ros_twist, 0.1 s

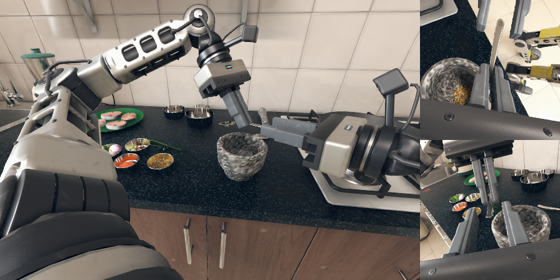R 366 226 191, -12 99 -11, 99 12 0, 32. L 357 291 183, 7 -61 -79, -99 -12 0, 5. Camera 96 71 337, 53 67 -51, 79 -62 0

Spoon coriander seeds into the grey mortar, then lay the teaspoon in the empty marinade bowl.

right_twist: {linear: {x: 0.004, y: -0.028, z: 0.005}, angular: {x: 0.00, y: 0.00, z: 0.00}}
right_gripper: {position: 0.032}
left_twist: {linear: {x: 0.000, y: 0.000, z: 0.000}, angular: {x: 0.00, y: 0.00, z: 0.00}}
left_gripper: {position: 0.000}
